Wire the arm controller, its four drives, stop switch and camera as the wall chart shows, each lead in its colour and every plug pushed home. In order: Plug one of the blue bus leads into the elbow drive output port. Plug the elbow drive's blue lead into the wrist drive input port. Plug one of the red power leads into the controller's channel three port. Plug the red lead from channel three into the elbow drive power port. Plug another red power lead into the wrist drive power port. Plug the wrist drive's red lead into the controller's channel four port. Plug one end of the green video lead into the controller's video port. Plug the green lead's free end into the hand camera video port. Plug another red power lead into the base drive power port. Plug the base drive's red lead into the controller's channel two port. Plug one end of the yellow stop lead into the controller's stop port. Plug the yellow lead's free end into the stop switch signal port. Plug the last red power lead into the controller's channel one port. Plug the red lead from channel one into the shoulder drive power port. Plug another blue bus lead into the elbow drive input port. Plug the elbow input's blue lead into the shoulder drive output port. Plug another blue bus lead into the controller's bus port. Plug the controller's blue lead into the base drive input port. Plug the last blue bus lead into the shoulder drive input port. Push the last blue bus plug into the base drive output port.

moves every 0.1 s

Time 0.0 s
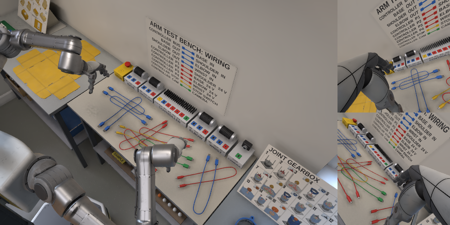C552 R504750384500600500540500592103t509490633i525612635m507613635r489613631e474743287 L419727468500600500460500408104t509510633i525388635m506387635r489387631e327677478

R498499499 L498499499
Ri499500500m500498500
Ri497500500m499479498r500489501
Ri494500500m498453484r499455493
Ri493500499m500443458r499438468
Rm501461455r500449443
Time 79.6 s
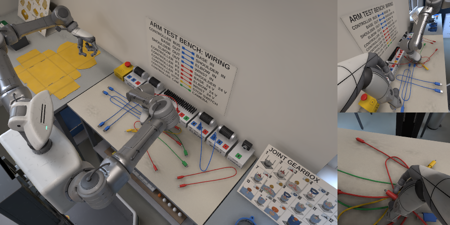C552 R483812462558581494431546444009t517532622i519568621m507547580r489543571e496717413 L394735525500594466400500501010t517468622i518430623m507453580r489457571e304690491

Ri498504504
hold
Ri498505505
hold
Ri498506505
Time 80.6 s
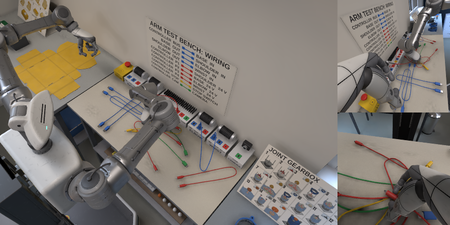C552 R484812462552584488425538446009t517532622i518568623m507547580r489544572e496720413 L394735525500594466400500501010t517468622i518430623m507453580r489457571e304690491

R502503499495507508500i497509504r500500499
R502503499495507509500e495513502
R501503499496507509500r500499499
R501503498496507509500i497509504
R500503498496507509500
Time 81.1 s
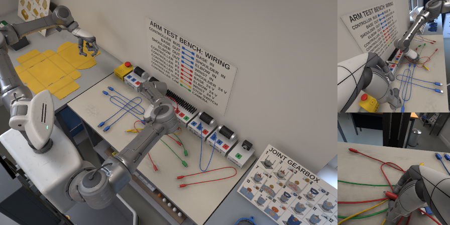C552 R484812462534590474414519454009t517532622i518568624m507547580r489543571e496726413 L395735525500594466400500501010t517468622i518430623m507453580r489457571e304690491

R500504498496507509500i497510503
R499504498497505507500
hold
R498502498500501501500i497510503
Ri497511503
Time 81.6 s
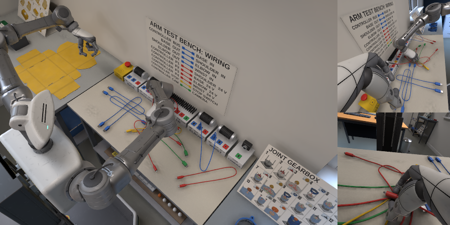C552 R484813462523592468409508459009t517532622i518568624m507547580r489543571e495730413 L395735525500594466400500501010t517468622i518430623m507453580r489457571e304690491

hold
hold
hold
R499502498500502502500
R500502498501504504500
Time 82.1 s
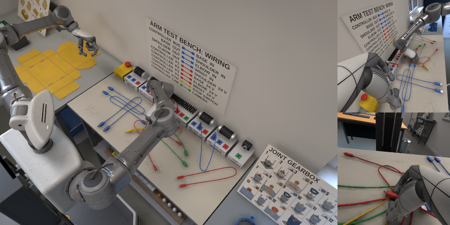C552 R484813461521592467408507461010t517532622i518570624m507547580r489543571e495731413 L394735525500594466400500501010t517468622i518430623m507453580r489457571e304690491

R500503498501505505500
R500503497501504505500
R500502497501503503500
R499502498i498509502
R498502498500500500500t500499500
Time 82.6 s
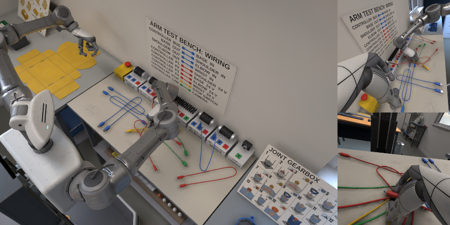C552 R485813461513594468406501467010t517532622i518571624m507547580r489543571e498732411 L395735525500594466400500501010t517468622i518430623m507453580r489457571e304690491

R498502498
hold
hold
Ri498508503
Rt500502500i499501502
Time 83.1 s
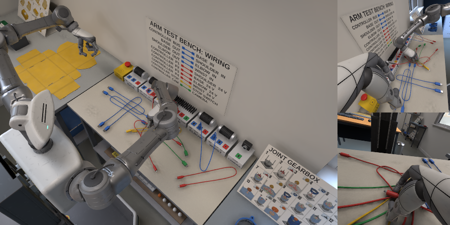C552 R484813461513594467406501466011t517532622i518571623m507547580r489543571e497732411 L395735525500594466400500501010t517468622i518430623m507453580r489457571e304690491

Rt501505500i500497501
Ri501496500
Rt501505500i501496500
Rt501505500i500496501
Rt501505500i499501501
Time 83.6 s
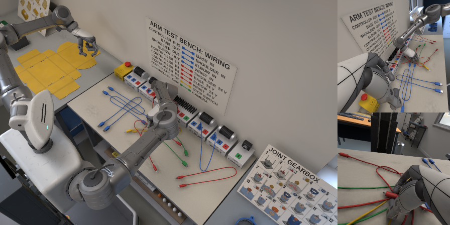C552 R484814461513594467406501466003t517537622i519567623m507547580r489543571e497732411 L394735525500594466400500501010t517468622i518430623m507453580r489457571e304690491

Rt501505500
Rt501505500
Rt501505500
Rt500504498i500496499
Rt502517492i503483493m500500498r500501498
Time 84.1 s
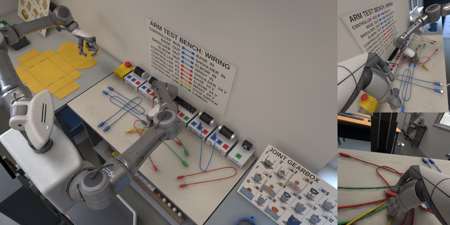C552 R484814461513594467406501466000t518542623i518568623m507547580r489543571e497732411 L395735525500594466400500501010t517468622i518430623m507453580r489457571e304690491

Rt504528484i506473485m500500496r500500497
Rt504532481i506470481r500500497
Rt504530482m500500497r500500497
Rt504529483m500500497r500500497
Rt503528484m500500497r500500497
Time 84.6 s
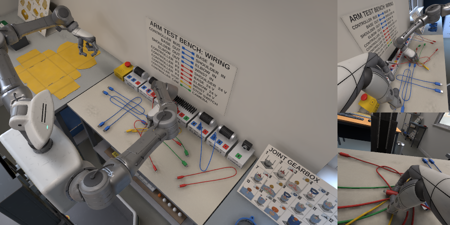C552 R484814461513594467406501466000t519546619i519567622m507547574r489544566e497732411 L394735525500594466400500501010t517468622i518430623m507453580r489457571e304690491

Rt503528485m500500497r500501497
Rt503528485m500500497r500501497
Rt503528485m500500497r500501497
Rt503528485m500501497r500501498
Rt503528485
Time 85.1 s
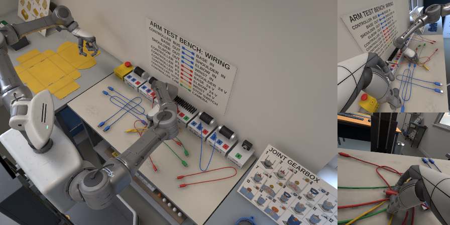C552 R484814461513594467406501466000t519546620i519567622m507548569r489545561e497732411 L394735525500594466400500501010t517468622i518430623m507453580r489457571e304690491

Rt503528485m500501498r500502499
Rt503528485m500501499
Rt503528485
Rt503528485
R501498497t503528485
R501493495t503528485
R502486494500500500500t503528485
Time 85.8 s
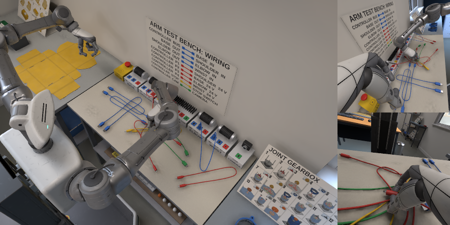C552 R484812460513594467406501466000t519546620i519567623m507549568r489547560e499731410 L395735525500594466400500501010t517468622i518430623m507453580r489457571e304690491

R502478492t503528485e507483498
R502472490498500500500t503528485
R502466489497500499500t503528485
R503462488495500498500t503528485
R504459487494501498500t503528485
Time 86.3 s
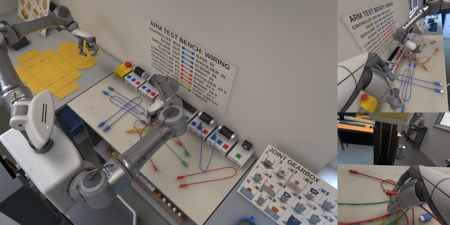C552 R486795455515591463406502466000t519546620i519567623m507549568r489547560e505720406 L395735525500594466400500501010t517468622i518430623m507453580r489457571e304690491

R504459487493501498500t503528485e501476498
R503463487494500499500t503528485i506469481
R503468490495500499500t503528485
R503474491496500499500t503528485
R502482493t503528484i507469480
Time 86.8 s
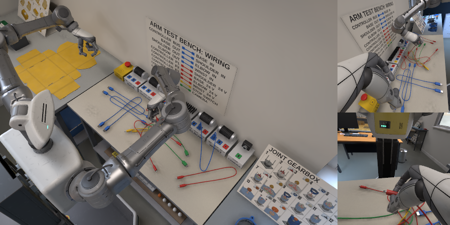C552 R488778450517588455406501466000t519546620i518568623m507549568r489547560e507708403 L394735525500594466400500501010t517468622i518430623m507453580r489457571e304690491

R501491496t503528485
Rt503528485
Rt503528485
Rt503528485
Rt503528485
Rt503528485
Rt503528485
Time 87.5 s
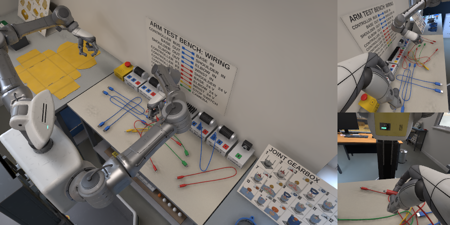C552 R488776449517587455406501466000t519547620i518568623m507549568r489547560e508707402 L395735525500594466400500501010t517468622i518430623m507453580r489457571e304690491

R506499497503502501500t503528485
R515498496507504502500t503528485e511496487
R522498494511506504500t503528485e518495479
R525498494514508504500t503528485
R525498494515509504500t503527485
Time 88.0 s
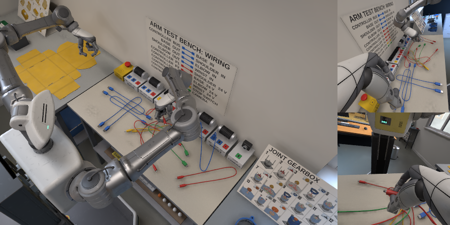C552 R496776448510594467403501475000t519547620i518568623m507549568r489547560e516705392 L395735525500594466400500501010t517468622i518430623m507453580r489457571e304690491

R524498494516509504500t503527485
R522499494516509503500t503528485
R520499494516509503500t503527485
R519499494516509502500t503527485e516498468
R519500494516508501500t503527485
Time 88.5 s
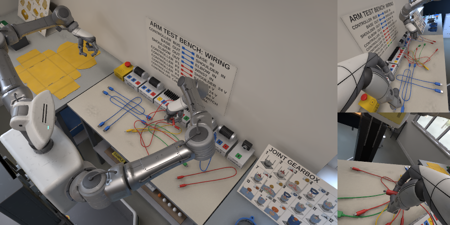C552 R508776447501600495400501492000t519547620i518568623m507549568r489547560e527703372 L395735525500594466400500501010t517468622i518430623m507453580r489457571e304691491

R519500495516508501500t502527485
R518501495516509501500t502527485
R517502494516509500500t502527485
R517502495516509499500t502527485
R517502495516509499500t502527485
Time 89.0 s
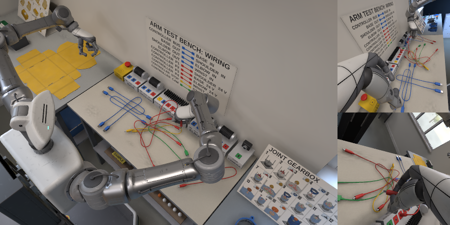C552 R519777446504596527401501511000t519547620i518568623m507549568r489547560e534705352 L395735525500594466400500501010t517468622i518430623m507453580r489457571e304691491

R517502495516508499500t502527485
R517503495516508498500t502527485e504506470
R516504495516509497500t502527485e503506472
R516505496516509496500t502527485e502509472
R516505496516509496500t502527485e501509474
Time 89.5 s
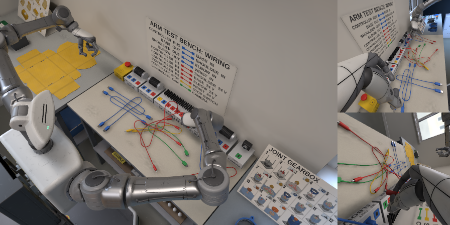C552 R529779446516584553404501528000t519547620i518568623m507549568r489547560e535708334 L395735525500594466400500501010t517468622i518430623m507453580r489457571e304690491

R516506497516508496500t502527485e500509477
R516507497516508495500t502527485
R517508498515509494500t502527485
R518509498515509494500t502527485
R518512499515508494500t502527485
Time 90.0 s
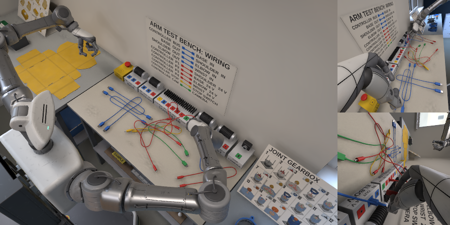C552 R539783446534563570410500543000t519547620i518568623m507549568r489547560e535713322 L395735525500594466400500501010t517468622i518430623m507453580r489457571e304691491

R519515500515509493500t502527485
R518517502512508493500t503528485
R517519504509505494500t503528485
R513519504506503497500t503528484
R509517503t503528484
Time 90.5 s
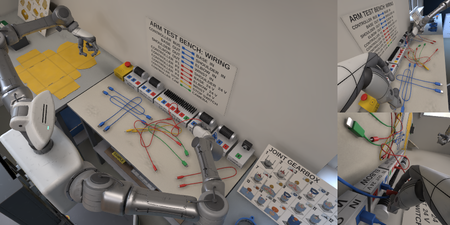C552 R548791448546548575415500552000t519547620i518568623m507549568r489547560e535727319 L395735525500594466400500501010t517468622i518430623m507453580r489457571e304691491

R505510502t503528484
Rt503527485
Rt503527485
Rt503527485
Rt503527485
Rt503528485
Rt503527485
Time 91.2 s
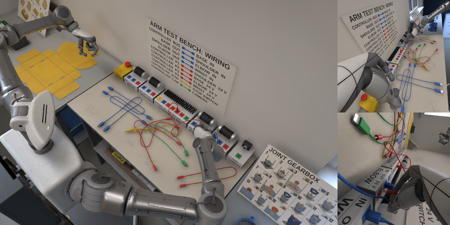C552 R550794449546548575415500552000t519547620i518568623m507549568r489547560e534731320 L395735525500594466400500501010t517468622i518430623m507453580r489457571e304691491

R499499500t503527485
Rt503528485
R499499500t503527485
Rt503527485
Rt503528485
R500499500t503528485
R502500501501500502500t503527485
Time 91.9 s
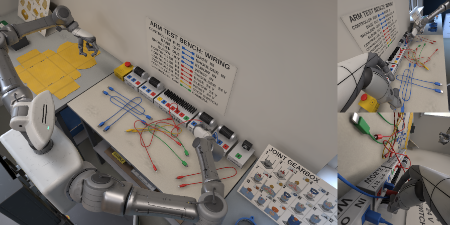C552 R550794449546548575415500552000t519547620i518568623m507549568r489547560e535731320 L395735525500594466400500501010t517468622i518430623m507453580r489457571e304691491

R505501501501500504500t503528484
R506502500501500504500t503528485
R506501500502500504500t503527485
R503503500t503527485
R501503499t503527485
